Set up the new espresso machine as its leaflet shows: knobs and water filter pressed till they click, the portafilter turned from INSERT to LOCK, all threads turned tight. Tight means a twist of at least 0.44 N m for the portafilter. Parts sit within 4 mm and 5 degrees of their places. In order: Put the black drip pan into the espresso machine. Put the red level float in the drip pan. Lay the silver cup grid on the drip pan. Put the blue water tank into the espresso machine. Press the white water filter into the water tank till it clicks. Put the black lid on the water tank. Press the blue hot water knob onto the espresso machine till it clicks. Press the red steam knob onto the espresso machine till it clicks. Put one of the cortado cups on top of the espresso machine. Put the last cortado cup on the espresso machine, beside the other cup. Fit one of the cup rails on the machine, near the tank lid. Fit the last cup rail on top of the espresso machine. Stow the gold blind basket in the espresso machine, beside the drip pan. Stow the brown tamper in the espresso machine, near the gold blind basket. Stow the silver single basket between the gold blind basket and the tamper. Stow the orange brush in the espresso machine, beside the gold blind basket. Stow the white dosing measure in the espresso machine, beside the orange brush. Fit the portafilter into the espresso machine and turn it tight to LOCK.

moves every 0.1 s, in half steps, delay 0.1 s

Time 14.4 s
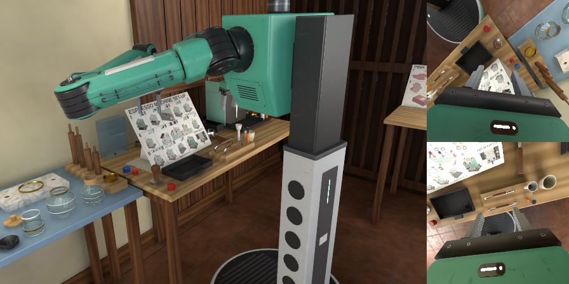C520 R511599623485598515568499573065e583533682 L433577560500600499400500503061e408543474

R463554409505496507500 L440414482500534500500e495444477
R465554409505496507500 L442418482500534500500e496444481
R465554409505496509500 L450426483500530502500
R465554411505496507500 L463442487500522500500e499472494
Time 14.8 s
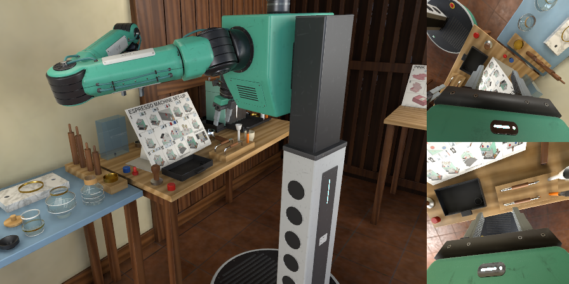C520 R503610604480596518566499575065e561546673 L421560556500600500404500527061e408532469

R465554411505498507500 L481466493500512500500e498482498
R463554409505498507500
R463554409503496508500
R465554411503496506500
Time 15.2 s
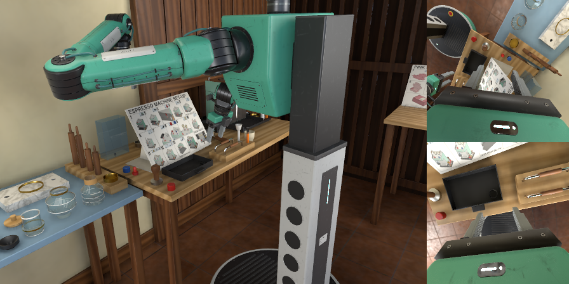C520 R496621587476595521565499576065e547556663 L418556556500600500405500532061e408530468

R468556419503496506500
R470556432503496506500
R475552458
R484542486502498502500
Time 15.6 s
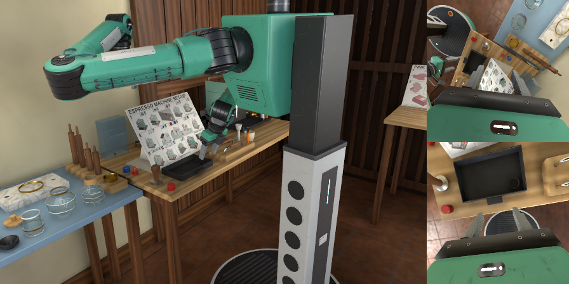C520 R488634571471593523563500578065e533567645 L418556555500600500405500532061e408530468

R492526501
hold
L502498498
hold
